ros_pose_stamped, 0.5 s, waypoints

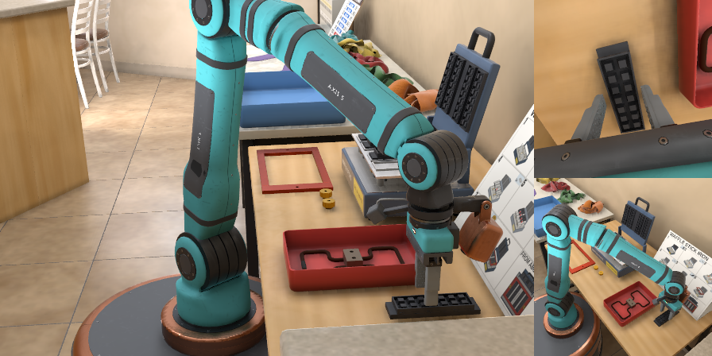R 608 -300 41, 0 0 -100, -42 91 0, 49. Camera 764 -1367 639, -35 87 -35, 93 36 -3
pose: {position: {x: 0.6080, y: -0.2998, z: 0.0413}, orientation: {x: 0.212, y: -0.977, z: 0.000, w: 0.001}}
gripper: {position: 0.0488}

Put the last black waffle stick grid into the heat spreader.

pose: {position: {x: 0.6079, y: -0.3001, z: 0.0195}, orientation: {x: 0.212, y: -0.977, z: 0.001, w: 0.001}}
